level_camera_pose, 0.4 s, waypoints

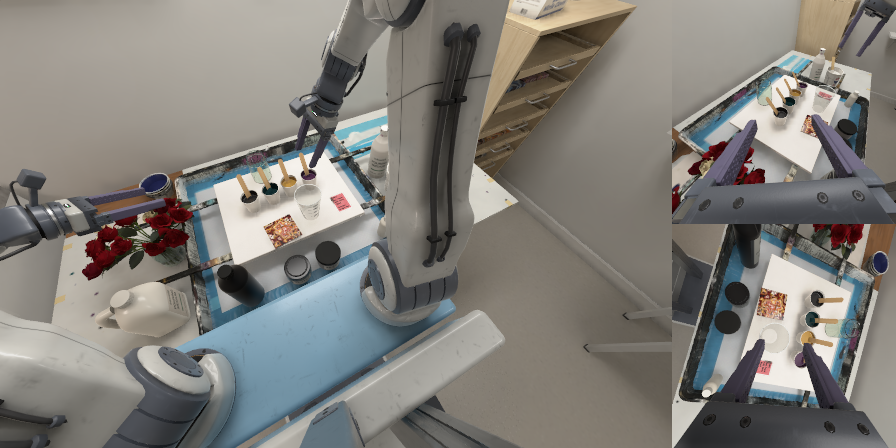R -81 415 480, -38 92 -2, -60 -23 77, 56. L -447 419 335, 51 47 72, 85 -15 -50, 80. Camera 814, 0 85 53, 100 0 0
R480604370462592498440477577056 L388605334551547572585485450080

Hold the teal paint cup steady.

R466613378453588509484482597052 L398616355553553567581491442080
